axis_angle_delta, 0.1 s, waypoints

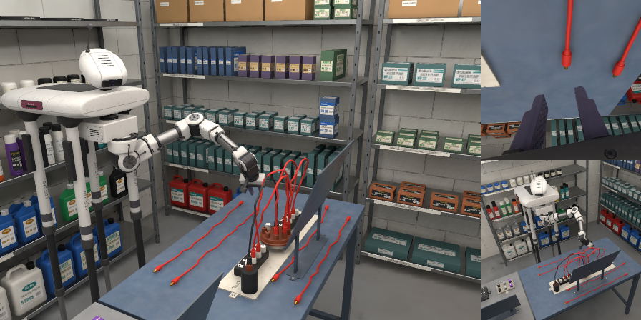R 738 300 116, -7 53 -85, -98 -20 -5, 32. Base. Camera 1472 -1234 835, -45 84 -31, 88 47 -1

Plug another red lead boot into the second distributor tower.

position: -1.5 2.6 -2.3; rotation: 0.68 0.24 -0.69 9.8
base: 0.0 0.0 0.0
